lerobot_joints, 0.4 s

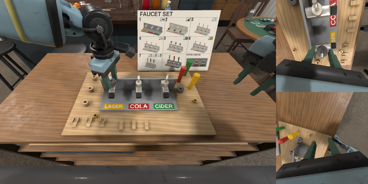R joints 152 66 -108 119 -70 97 -68, 405 -324 194, 0 0 -100, -86 -50 0, 40. L joints 146 24 -119 99 -64 72 135, 495 105 122, 0 0 -100, -95 32 0, 43. Torso joints 415. Base. Head 0 51. Camera 185 0 436, 63 0 -78, 0 -100 0
{"right_j1.pos": 152.2, "right_j2.pos": 66.3, "right_j3.pos": -107.9, "right_j4.pos": 119.3, "right_j5.pos": -70.2, "right_j6.pos": 96.9, "right_j7.pos": -68.3, "right_grip.pos": 36, "left_j1.pos": 145.7, "left_j2.pos": 23.5, "left_j3.pos": -118.8, "left_j4.pos": 99.0, "left_j5.pos": -64.2, "left_j6.pos": 71.6, "left_j7.pos": 135.4, "left_grip.pos": 39, "t1.pos": 415.4, "forward.pos": 0.0, "left.pos": 0.0, "turn_left.pos": 0.0, "pan.pos": -0.1, "tilt.pos": 51.0}

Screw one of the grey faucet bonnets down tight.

{"right_j1.pos": 152.4, "right_j2.pos": 66.3, "right_j3.pos": -107.8, "right_j4.pos": 119.3, "right_j5.pos": -70.1, "right_j6.pos": 97.0, "right_j7.pos": -68.3, "right_grip.pos": 36, "left_j1.pos": 149.2, "left_j2.pos": 21.6, "left_j3.pos": -123.2, "left_j4.pos": 98.8, "left_j5.pos": -60.5, "left_j6.pos": 68.5, "left_j7.pos": 163.0, "left_grip.pos": 24, "t1.pos": 414.3, "forward.pos": 0.0, "left.pos": 0.0, "turn_left.pos": 0.0, "pan.pos": -0.1, "tilt.pos": 51.0}
